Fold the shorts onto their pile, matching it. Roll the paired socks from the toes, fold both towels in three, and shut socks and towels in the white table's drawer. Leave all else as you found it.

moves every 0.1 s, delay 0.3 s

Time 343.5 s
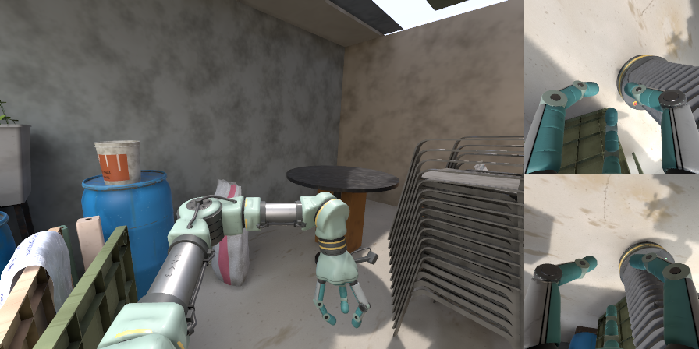C512 R649598231500600500410500457081t500470646i531517646m430540647e625547168 L548607360515597480558475423040t500528646i524486647m476486646e470552368 E552512

B554501501
B552502501
B550501501
B549501501
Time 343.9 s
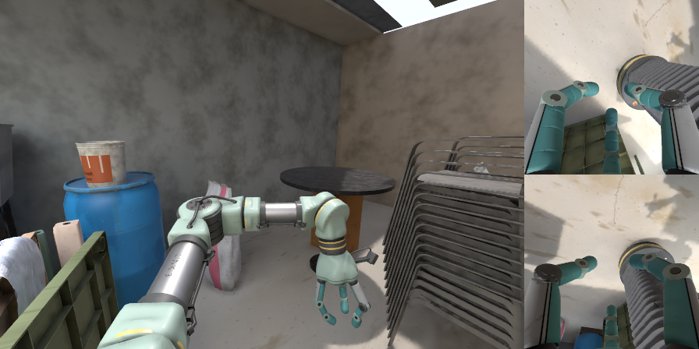C512 R649597231500600500410500456081t500470646i531517646m430540647e624547168 L548607360515597480558475423040t500528646i524486647m476486646e470552368 E552512

B547501501
B544501501
B542501501
B540501501
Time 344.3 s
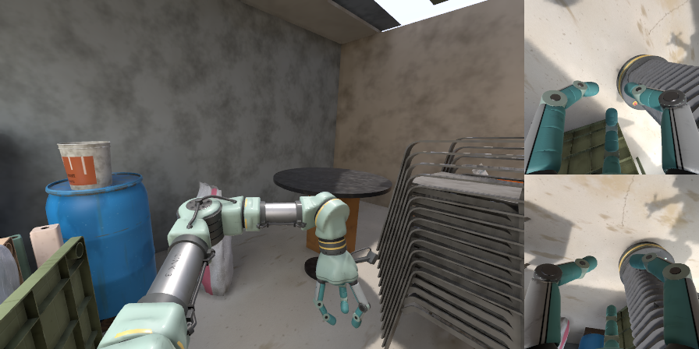C512 R649597231500600500410500456081t500470646i531517646m430540647e624547167 L548607360515597480558475423040t500528646i524486647m476486646e470552367 E552512

B537501501
B534501501
B532501501
B529501500
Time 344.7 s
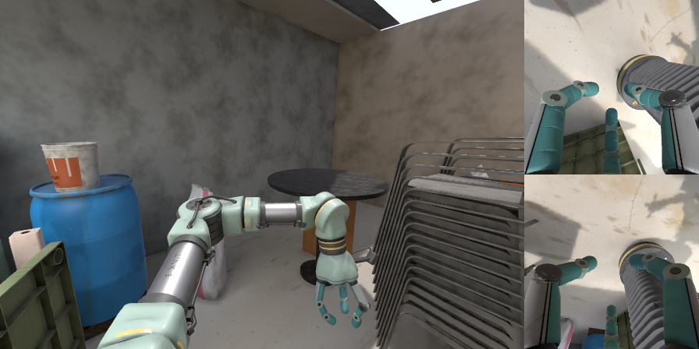C512 R649597231500600500410500456081t500470646i531517646m430540647e622547166 L548607360515597480558475423040t500528646i524486647m476486646e468552366 E552512

B526501500
B523501500
B521500501
B518500501
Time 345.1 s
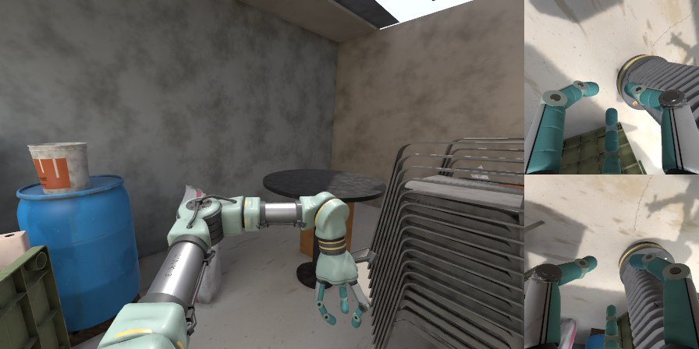C512 R649598231500600500410500456081t500470646i531517646m430540647e623547166 L548607360515597480558475423040t500528646i524486647m476486646e469552367 E552512

B515500501
B512500500
B508500500
B505500500
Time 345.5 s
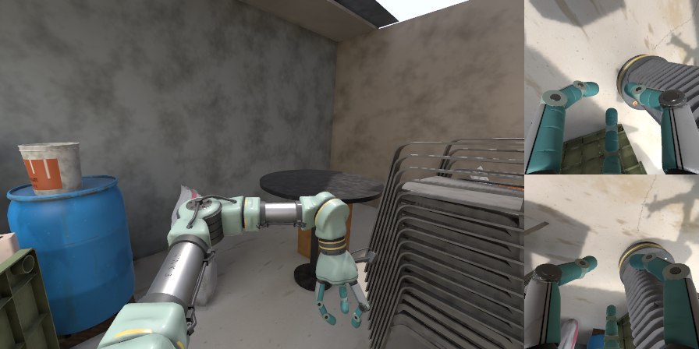C512 R649598231500600500410500456081t500470646i531517646m430540647e623547166 L548607360515597480558475423040t500528646i524486647m476486646e468552366 E552512

hold
hold
hold
E494501
